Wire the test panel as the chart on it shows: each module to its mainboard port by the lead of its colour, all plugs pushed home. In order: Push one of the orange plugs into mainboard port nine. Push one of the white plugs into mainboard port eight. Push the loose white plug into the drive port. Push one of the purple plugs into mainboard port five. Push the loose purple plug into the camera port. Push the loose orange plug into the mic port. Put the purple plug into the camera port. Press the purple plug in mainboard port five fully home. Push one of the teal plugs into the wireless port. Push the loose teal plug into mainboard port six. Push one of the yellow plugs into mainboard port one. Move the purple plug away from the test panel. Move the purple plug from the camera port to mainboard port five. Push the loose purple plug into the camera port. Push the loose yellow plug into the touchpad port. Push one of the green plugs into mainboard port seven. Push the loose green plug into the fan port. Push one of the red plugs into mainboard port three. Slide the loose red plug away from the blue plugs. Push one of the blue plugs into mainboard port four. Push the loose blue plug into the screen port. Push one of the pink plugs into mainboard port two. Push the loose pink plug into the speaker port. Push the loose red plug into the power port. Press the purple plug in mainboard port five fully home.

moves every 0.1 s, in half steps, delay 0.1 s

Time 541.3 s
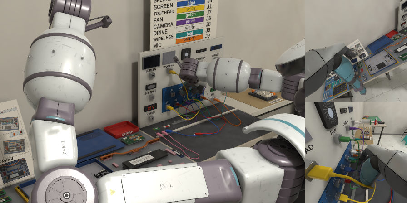C522 R547686735469585544583501556012t525536633i526581635m509555593e644639647 L440600525501600499563499422119t521514652i530370654m506370654e462615414

R544488438497494499500
R549488430498486501500e595490499
R554490423498478501500t499502500i500498500
R553494418498474501500t499505500i500495500
R548500417498472501500
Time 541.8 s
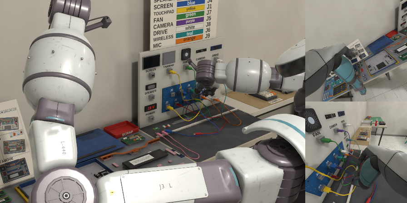C522 R559682718465584541577501564012t524536633i526581635m509555593e666638647 L439600525501600499563499422119t521514652i530370654m506370654e462615414

R537512414498472501500t500503500i500495500e589496481
R522524412498472501500i500495500e573498481
R493538420498472501500t500501500i500495500e546508486
R470552432498474501500t500503500i500495500e515516493
R452562447498474501500t500504500i500495500e495522499
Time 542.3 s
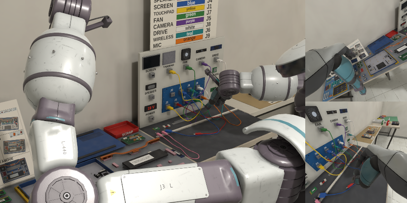C522 R566686694455584531559502581003t524541633i527573635m509555593e688639643 L440600524501600499563499422119t521514652i530370654m506370654e462615414

R442566465498472501500t500504500i500495500e482526501
R437566485498472501500t500504500i500495500e472528503
R434564503499474503500t500499500i499505500e470524504
R432562523502474503500t500495500i499510500
R434556538502474503500t500491500i498513500
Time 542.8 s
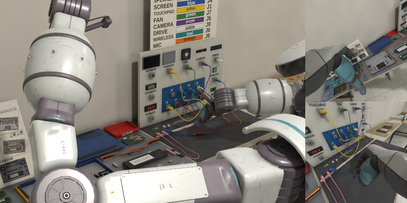C522 R548706687448584517535503594000t524545633i527570636m509555593e679647644 L439600524501600499563499422119t521514652i530370654m506370654e462615414

R437544543499474503500t500489502i498511500
R440530544499472503500t500492501i499508499e464508506
R448518541502474503500t500496500e468500505
R455508537502476503500e473498505
R463502532502480503500e474500504
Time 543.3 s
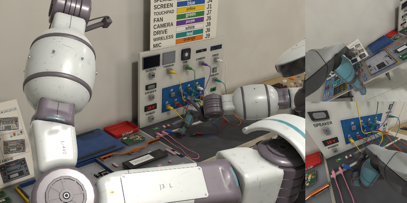C522 R533715696445583504512503599016t524533634i526584635m509555593e671650645 L439600525501600499563499422119t521514652i530370654m506370654e462615414

R472500524502486503500e480500502
R486498516
hold
hold
hold
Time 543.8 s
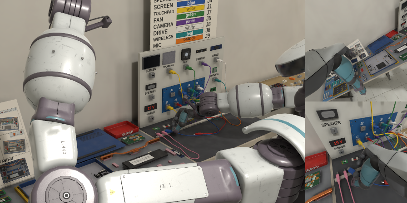C522 R526716701443582499501502600016t524533634i526584635m509555593e667649645 L439600525501600499563499422119t521514652i530370654m506370654e462615414

hold
R485504495500496500500i500499501
R473508491502494499500t500502499i500499500
R475514494503496501500t501504498i501497499m500500497
R486518499t501500500i500499500m500499500
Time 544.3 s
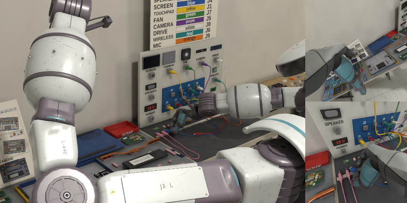C522 R523717699443582498499502600015t524534633i526583635m509555593e663651645 L439600524501600499563499423119t521514652i530370654m506370654e462615414

R493518500t500499501m500500501
R497514499t500498501
R500508500
hold
hold
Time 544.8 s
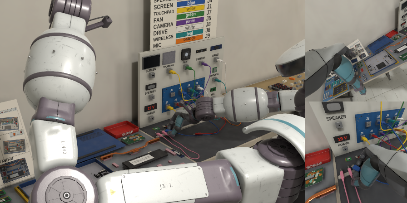C522 R521720699443582498498501600014t524534633i526582635m509555593e662653645 L439600525501600499563499422119t521514652i530370654m506370654e462615414

Rt500504500i501497500
Rt500505500i501495500
hold
Ri500495500
Ri500495500
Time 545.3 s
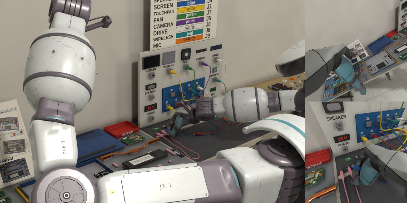C522 R521720699443582498499501600009t524538633i527578635m509555593e662653645 L439600525501600499563499422119t521514652i530370654m506370654e462615414

Rt500500499i500497499m500500499
Rt500506497i501493497m500500496
Rt501511495i502489494
Rt501512496i502489495m500500496
Ri502489495m500500496
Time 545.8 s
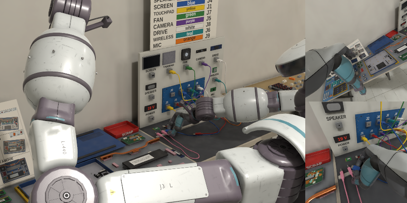C522 R521720699443582498499501600005t524539632i527574635m509555590e662653645 L439600525501600499563499422119t521514652i530370654m506370654e462615414

Rm500500496
Rt502510496m500500496
Rt502511496i502488494m500500496
hold
Rm500500496
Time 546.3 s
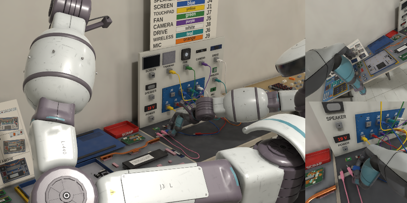C522 R521720699443582498499501600004t523540632i527574635m509555584e662653645 L439600524501600499563499422119t521514652i530370654m506370654e462615414

hold
R501496502
R503492501m500501498
R504486500
R508482498
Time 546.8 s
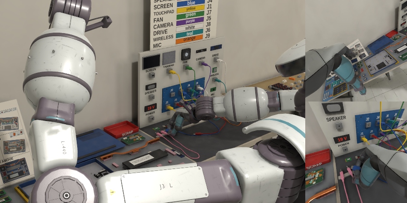C522 R522719699443582498499501600004t523541632i527574635m509555579e663652645 L439600525501600499563499422119t521514652i530370654m506370654e462615414

R511478495e514482503
R519472493499502498500
R527462491500510500500
R532452483500518500500
R535446469500524500500
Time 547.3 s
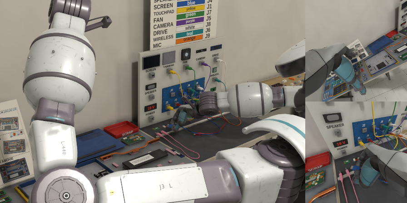C522 R527711698443582501504501600004t523541632i527574635m509556578e669648645 L439600525501600499563499422119t521514652i530370654m506370654e462615414

R536438459500528500500e522476501
R535432450499530498500e515472502
R533424450499530498500e507474503
R525420449499528498500e496474505
R515414456499528498500e472472508
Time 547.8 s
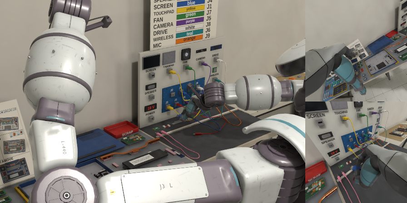C522 R536694688444581515528501596004t523541632i527574635m509556578e673643645 L439600524501600499563499422119t521514652i530370654m506370654e462615414

R502410464499530498500e455466511
R485410476499530498500
R471410492498530497500
R457420514498530497500
R443440541501530497500e393470504
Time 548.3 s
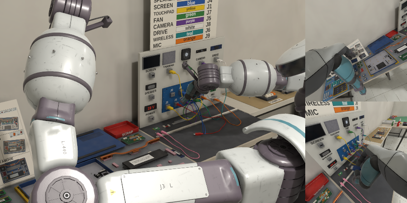C522 R535668681451582531555501583004t523541632i527574635m509556578e656634648 L440600524501600499563499422119t521514652i530370654m506370654e462615414

R436462560502530499500e390474499
R434478568500530500500e388480493
R435486570500524500500e397488488
R440490567502512499500e417490487
R449496562e439492488
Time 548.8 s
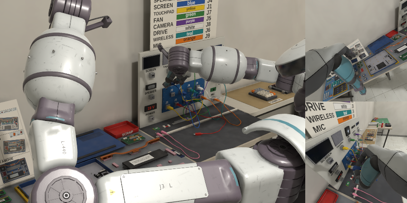C522 R520660697460582541573501568004t523541632i527574635m509556578e634630647 L439600525501600499563499422119t521514652i530370654m506370654e462615414

R456500555e449492489
R463498543
R471500534
R481502523
R490502511
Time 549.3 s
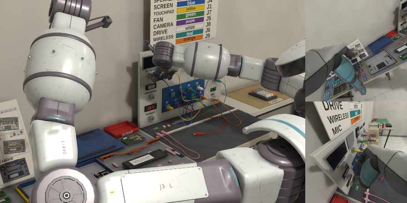C522 R508659711461582542574501567004t523541632i527574635m509556578e619628643 L439600525501600499563499422119t521514652i530370654m506370654e462615414

hold
hold
hold
R500500500
hold
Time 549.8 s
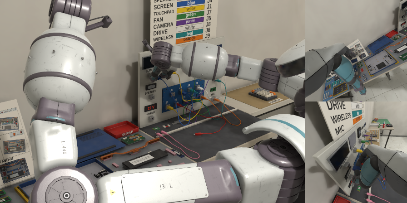C522 R507660711461582542574500567004t523541632i527574635m509556578e618628643 L440600525501600499563499422119t521514652i530370654m506370654e462615414

R497498502500502500500
R493494504503504501500
R491492508503506501500
R491496508
R492500507
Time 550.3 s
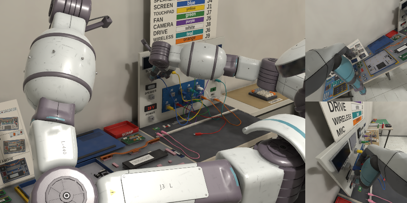C522 R506659713462581544576500565004t523541632i527574635m509556578e616628642 L439600524501600499563499422119t521514652i530370654m506370654e462615414

hold
R500500504
R500502504
hold
R500504504
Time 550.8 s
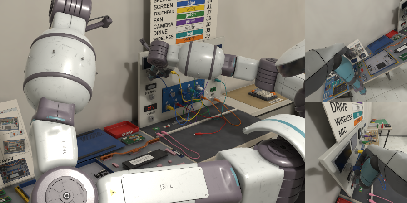C522 R506659713462581545576500565004t522541632i527574635m509556578e614628642 L440600524501600499563499422119t521514652i530370654m506370654e462615414

R500504504
R502506503
hold
R500506504
hold
